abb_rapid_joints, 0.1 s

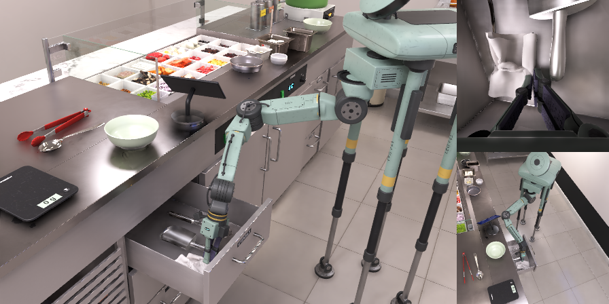R joints 27 80 -107 89 71 -58 -61, 786 214 570, 23 19 -95, -73 -61 -30, 1. Torso joints 570. Camera 1029 1302 1634, -23 -83 -50, -97 25 3
MoveAbsJ [27.1,79.6,-106.6,89.3,70.8,-58.0,-60.9], vmax, fine, tool0;
g_MoveTo 1.5;
Set_torso [569.9];

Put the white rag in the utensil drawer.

MoveAbsJ [23.9,80.4,-105.7,85.0,76.2,-63.0,-63.8], vmax, fine, tool0;
g_MoveTo 0.5;
